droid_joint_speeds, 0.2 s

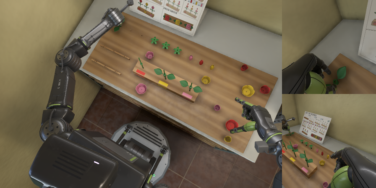R joints 83 88 -65 107 122 -63 9, 419 -318 277, -9 53 -84, 95 30 8, 72, tips 15 -12 123, 16 105 124, 6 44 74, -10 40 66, -22 39 60. L joints 76 36 -79 53 42 -79 94, 660 406 55, 11 -4 -99, -34 -94 0, 15, tips 15 -26 124, 15 -68 125, 7 -44 74, -10 -41 66, -21 -40 59. Torso joints 377. Base. Camera 231 -142 1017, 12 22 -97, 49 -86 -14

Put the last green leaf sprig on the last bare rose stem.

[0.00, 0.00, 0.00, 0.00, 0.00, 0.00, 0.00, 0.25, 0.000, 0.000, 0.000, 0.000, 0.000, 0.000, 0.000, 0.000, 0.000, 0.000, 0.000, 0.000, 0.000, 0.000, 0.000, -0.12, -0.06, 0.00, -0.12, -0.06, 0.11, 0.08, 0.84, 0.000, 0.000, 0.000, 0.000, 0.000, 0.000, 0.000, 0.000, 0.000, 0.000, 0.000, 0.000, 0.000, 0.000, 0.000, 0.000, 0.000, 0.000, 0.00]
